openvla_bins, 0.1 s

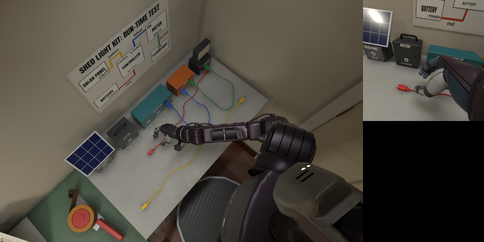R -93 81 1037, -49 56 67, -62 -76 19, 26, tips 12 20 104, 20 58 106, 5 59 105, -8 34 55, -18 32 49. Base. Camera 1075, 0 -33 -94

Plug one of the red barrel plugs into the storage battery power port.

126 130 128 131 126 123 82 128 128 128 128 128 128 128 128 128 128 128 128 128 128 128 128 128 128
